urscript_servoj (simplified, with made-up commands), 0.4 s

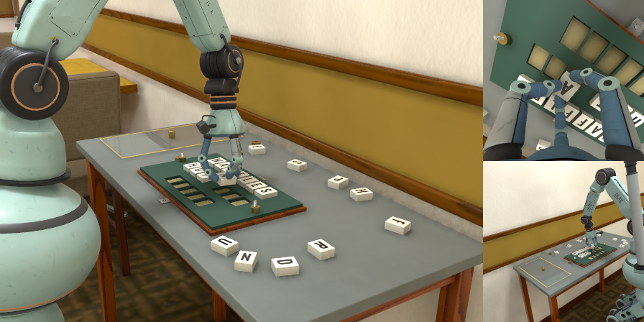R joints 9 24 122 -19 32 -69, 345 -111 53, -13 -18 -97, 21 95 -21, 25, tips 0 -11 139, 25 5 145, -26 6 145. Torso joints 240. Base. Camera -435 -941 498, 66 67 -34, 71 -71 0
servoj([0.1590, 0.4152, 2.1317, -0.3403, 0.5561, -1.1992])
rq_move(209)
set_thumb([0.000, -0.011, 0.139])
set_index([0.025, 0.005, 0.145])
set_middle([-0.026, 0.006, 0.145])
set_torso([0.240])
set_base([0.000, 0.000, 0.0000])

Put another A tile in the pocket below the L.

servoj([0.1520, 0.4291, 2.1401, -0.3283, 0.5362, -1.1931])
rq_move(236)
set_thumb([0.000, 0.003, 0.131])
set_index([-0.015, -0.008, 0.117])
set_middle([0.015, -0.007, 0.117])
set_base([0.000, 0.000, 0.0001])
